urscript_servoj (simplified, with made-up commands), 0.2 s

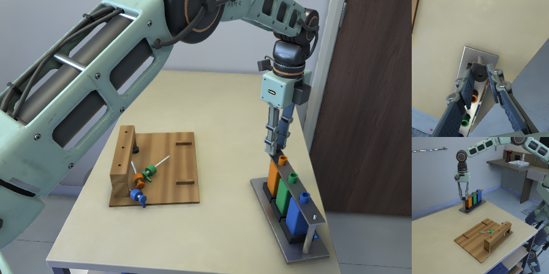R joints -6 56 2 58 -1 66 98, 679 77 136, 0 0 -100, 100 -1 0, 25. Torso joints 381. Base. Camera 84 -286 623, 58 58 -57, 72 -70 2
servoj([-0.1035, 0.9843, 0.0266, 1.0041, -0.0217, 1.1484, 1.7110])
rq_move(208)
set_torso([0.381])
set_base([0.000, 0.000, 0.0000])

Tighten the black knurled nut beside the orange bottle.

servoj([-0.1532, 0.9936, -0.0779, 0.9883, 0.0726, 1.1649, 2.1475])
rq_move(217)
